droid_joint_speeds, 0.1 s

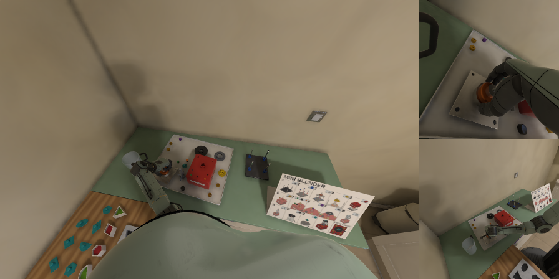R joints -12 23 65 -36 -79 77, 678 17 55, 0 0 -100, 49 -87 0, 61, tips 19 16 149, 30 96 150, 8 96 150, -13 48 79. Torso joints 826. Base. Head -29 49. Camera 98 -37 953, 57 -31 -76, -48 -88 0

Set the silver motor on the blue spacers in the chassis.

[0.01, 0.02, -0.05, 0.00, 0.02, 0.01, 1.00, 0.011, 0.147, -0.090, -0.012, -0.080, -0.037, -0.010, -0.071, -0.033, 0.000, 0.000, 0.000, 0.000, 0.000, 0.000, 0.00, 0.00, 0.00]
